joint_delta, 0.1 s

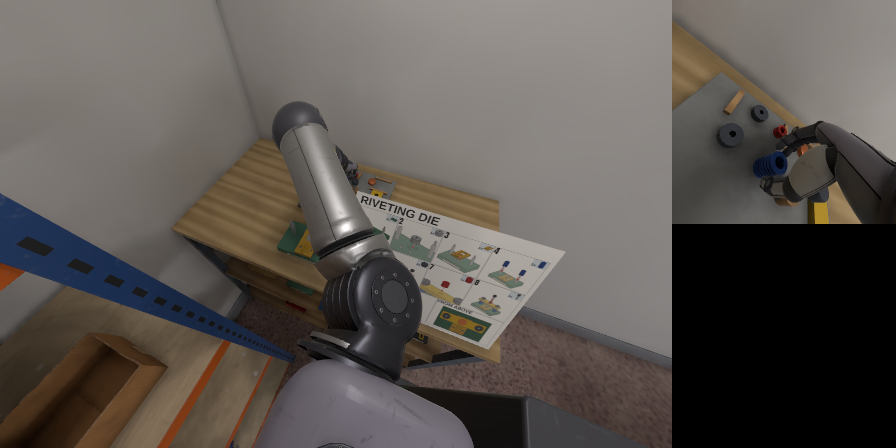R joints 116 40 -43 77 -29 -19 90, 283 -652 47, 0 1 -100, -37 -93 0, 36, tips 12 15 104, 20 64 106, 5 64 105, -8 34 55. Torso joints 836. Base. Head -67 55. Camera 78 -69 648, 22 -52 -82, -92 -39 0

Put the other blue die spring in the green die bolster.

R500500500500500500500492t501504500i500494499m500495500r500500500 B500500500
